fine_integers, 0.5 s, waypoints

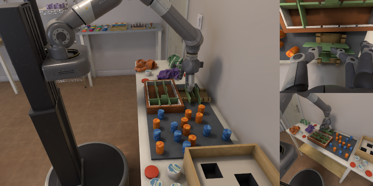R 688 -107 911, 1 0 -100, 30 95 0, 25, tips 0 -25 175, 30 110 168, 0 23 177, -30 110 168. Camera 198 -930 1453, 20 82 -53, 97 -26 -4
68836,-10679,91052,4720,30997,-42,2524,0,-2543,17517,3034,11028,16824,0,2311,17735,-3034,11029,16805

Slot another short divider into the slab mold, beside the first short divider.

66076,-10265,97158,9647,29938,-321,1053,0,-1672,17255,3034,9851,17507,0,933,17254,-3034,9753,17587
